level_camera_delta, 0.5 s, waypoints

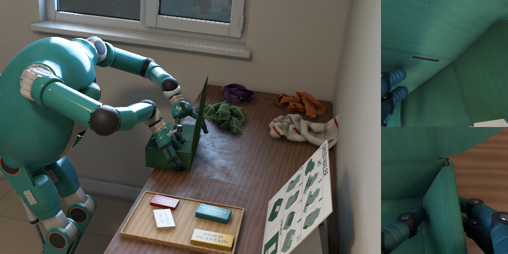R 28 938 1736, 58 79 -19, -21 -8 -98, 28, tips 0 -30 146, 12 15 147, -12 15 147. L 76 929 1968, 47 66 -58, 87 -24 43, 88, tips 0 53 146, 12 -52 146, -12 -52 147. Base. Camera 1787, 3 41 91, 100 -7 0

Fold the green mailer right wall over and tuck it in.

R500500496508495499472t500525491i500483492m500481491 L498515501503500500509t500499500i500480497m500500500 B500500500
